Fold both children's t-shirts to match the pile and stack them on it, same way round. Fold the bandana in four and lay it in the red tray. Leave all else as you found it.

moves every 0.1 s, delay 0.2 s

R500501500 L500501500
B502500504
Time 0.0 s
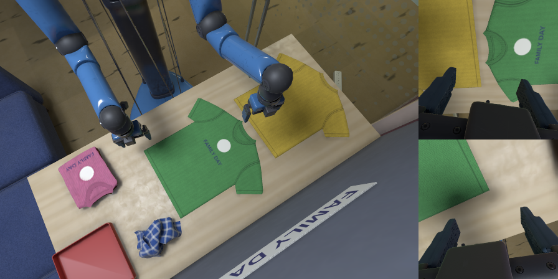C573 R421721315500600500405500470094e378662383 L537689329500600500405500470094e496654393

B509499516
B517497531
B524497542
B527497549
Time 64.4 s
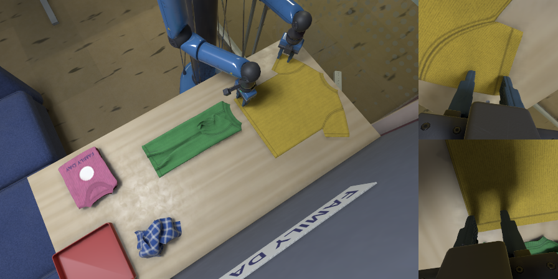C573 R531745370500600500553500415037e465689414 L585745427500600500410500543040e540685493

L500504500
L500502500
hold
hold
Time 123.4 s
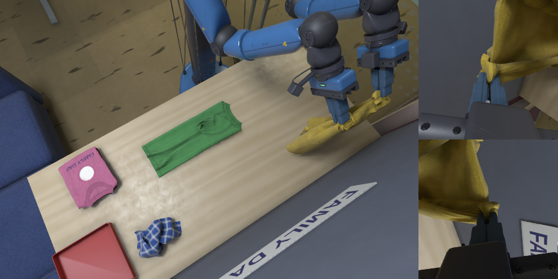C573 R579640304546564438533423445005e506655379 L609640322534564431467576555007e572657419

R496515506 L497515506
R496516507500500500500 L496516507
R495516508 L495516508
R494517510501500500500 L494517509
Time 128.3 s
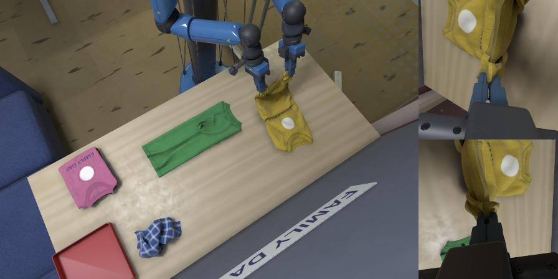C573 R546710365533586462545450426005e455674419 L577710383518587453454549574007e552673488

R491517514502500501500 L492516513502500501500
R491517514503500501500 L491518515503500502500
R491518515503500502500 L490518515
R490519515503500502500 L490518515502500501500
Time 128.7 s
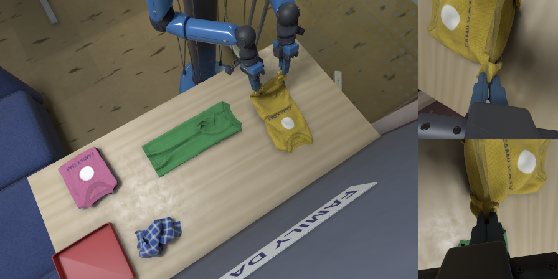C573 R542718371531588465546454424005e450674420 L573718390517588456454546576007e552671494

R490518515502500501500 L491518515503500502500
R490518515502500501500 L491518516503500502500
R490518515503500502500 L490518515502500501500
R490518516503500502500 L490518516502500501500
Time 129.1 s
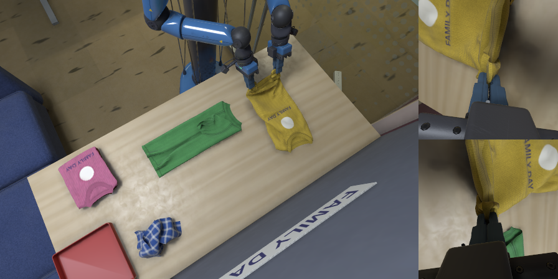C573 R538726378529590468547458423005e445673421 L569726397514591460452542577007e552670499

R490518515502500501500 L490518516503500502500
R490517515502500501500 L491517515503500502500
R490517515503500502500 L490518514502501502500
R490518514 L490518514502500501500
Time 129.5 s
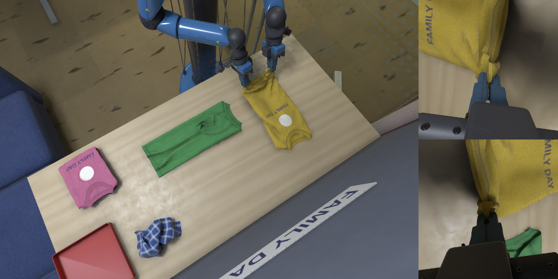C573 R534734385527592471548461421005e441672421 L564733404513592463452538579007e554668504

R491516513502500501500 L491516514502500501500
R491513513502500501500 L492512513502500501500
R492509513 L492509513501500501500
R492507512 L492507512
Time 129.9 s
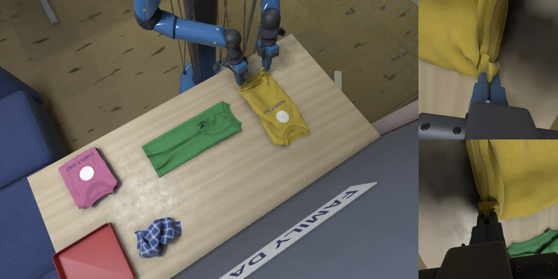C573 R529740391525593474548465420005e438671420 L560740410511593466451535580007e556667507

R493505511 L493505511
R493504509 L493504509
R494503508 L494503508
R496502507 L496502507
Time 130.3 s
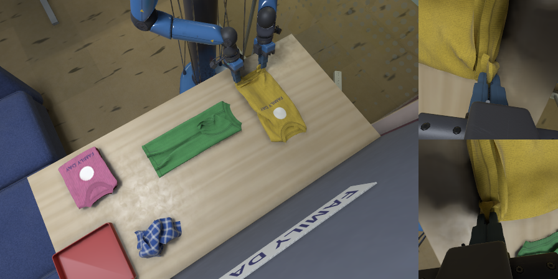C573 R526743396525593474548465420005e434670418 L557743415511594466451534580007e560665510

R497502504 L498501504
L499501501
hold
R500501500
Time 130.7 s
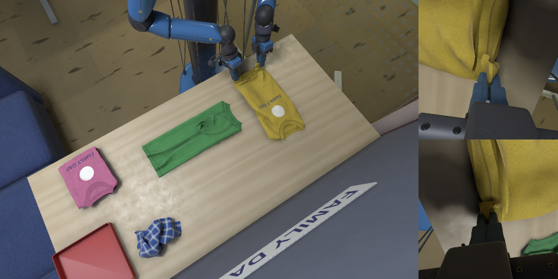C573 R525743398525593475548465420005e432669417 L556743417511593466451535580007e563664512

R500501500501500501519 L500501500501500500517
R500501501503500502500 L499501501503500502500
R499502502505500503500 L498502502505500503500
R499502502506499504500 L499502502506500503500
R499502502506499504500 L499501502506500504500
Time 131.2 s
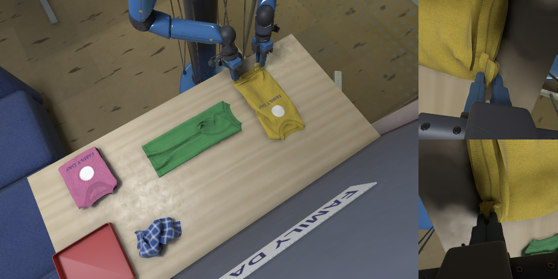C573 R525743398524594477549468419005e433669417 L555743417509595469450531581022e562665512

R500501502506500503500 L499501502506500504500
R499501503506500504500 L498502501506500504500
R499501502506500504500 L498502502506500503500
R499502502506500504500 L499502503506500503500
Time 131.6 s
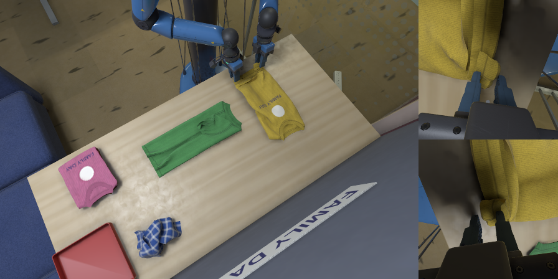C573 R524744399519597485551477417024e435670419 L555744418504597477449522583024e558666509

R498503504507500504500 L498502503506500504500
R497503505508500504500 L497503505507500505500
R496503506507500504500 L496503506508500505500
R496502506507500504500 L496503506507500504500
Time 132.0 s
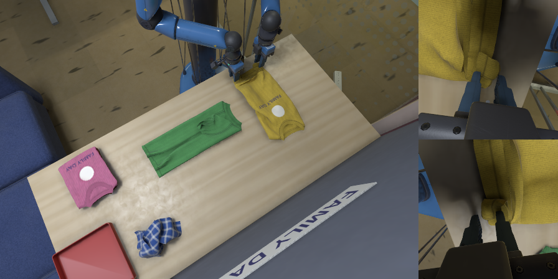C573 R523744401513599495552489415024e439671421 L554744419499599485448512585024e556668505

R496502506505500503500 L496502506505500503500
R496502507 L496501507
R495502508 L496501507
R495501507 L496502508
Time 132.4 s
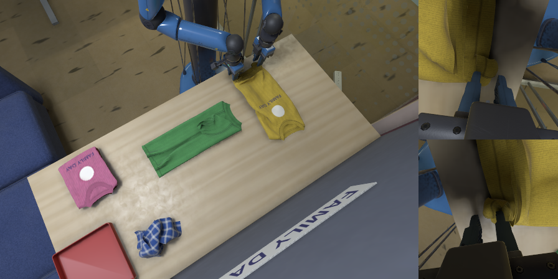C573 R522745403508600505552500415024e441672421 L552745422492600496448500585024e554669503

R496500507 L495501508
R496501508 L495501507
R495501508 L496501508
R495501508 L495501508
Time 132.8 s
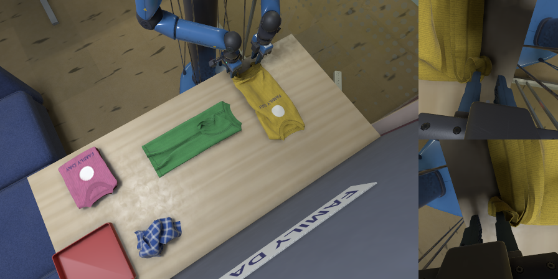C573 R520745407508600505552500415024e439671421 L550745426493600496448500585024e556668505

R495501508 L495501508
R495500508 L495500508
R497495505 L497495505
R500490501 L499490501
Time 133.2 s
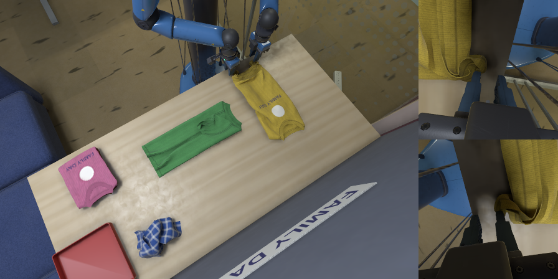C573 R517745410508600505552500415024e436670420 L548745429493600496448500585024e558666508

R501486499 L501486499
R501484498 L502484498
R502483497 L502483497
R503483496 L502483497
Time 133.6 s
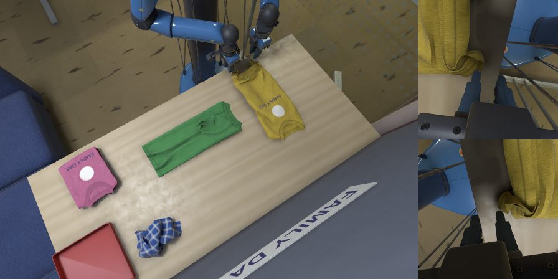C573 R517740411508600505552500415024e434670419 L548740430493600496448500585024e559665510

R504484495 L504485496
R505487494500500501532 L505487494500500500532
R506492492 L506491491
R507495489 L508495489
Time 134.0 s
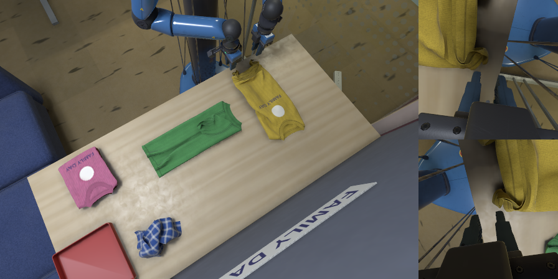C573 R519732409508600505552500415024e435670420 L549732428492600496448500585024e557665510

R510497484 L511497484
R513498480 L513498479
R516498475 L516498475
R518498472 L518498472
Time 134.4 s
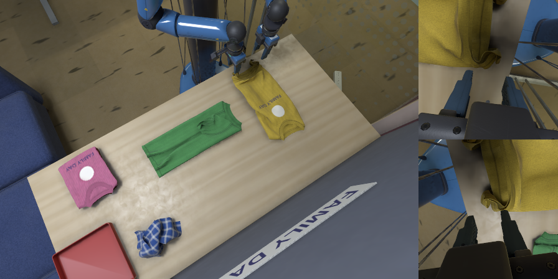C573 R522730403507600505552501415045e440671421 L553730422492600495448500585054e554668506

R519499470 L520499470
R520500469 L520500470
R519500469 L520500470
R518500471 L519500471
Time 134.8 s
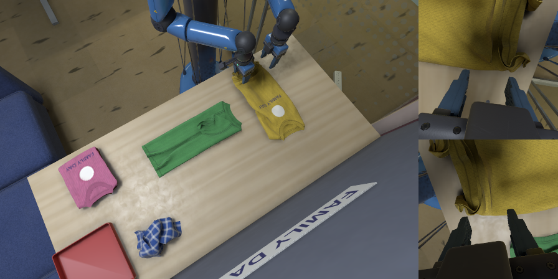C573 R530729391507600505552501415056e451674420 L561729409492600496448500585056e552672493

R516500475 L516500475
R513500479 L513500480
R508500488 L508500488
hold
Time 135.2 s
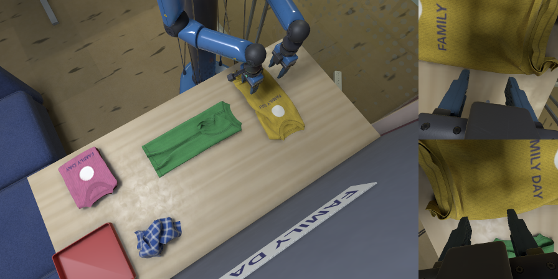C573 R538728378507600505552501415056e463675415 L569728397492600496448500585056e553674479

hold
hold
hold
hold
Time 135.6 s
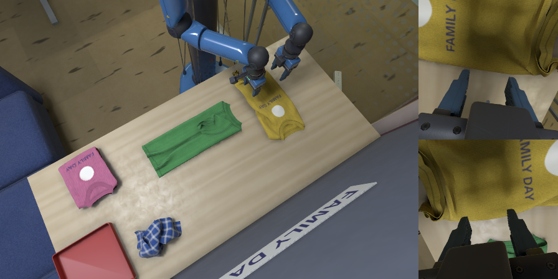C573 R539728376507600505552501415056e466674413 L570728395492600496448500585056e554674475

R502504495500500500494 L502504495500500500494
R505508490 L504508491500500499500
R507510488 L506510488501500499500
R508511487499500501500 L507511486
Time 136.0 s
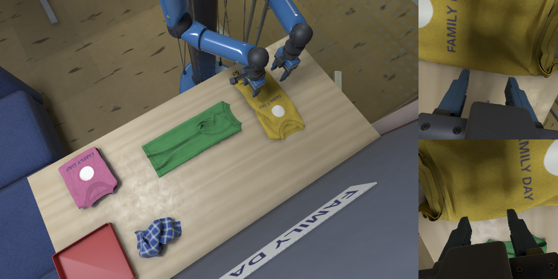C573 R540729375507600505552500415056e466674413 L571729394493600496448500585056e554674474

R507513487 L507513486500500499500
R507514488499500501500 L506514488500500498500
R505515491 L505514490
R504514494499500500500 L503515494501500499500
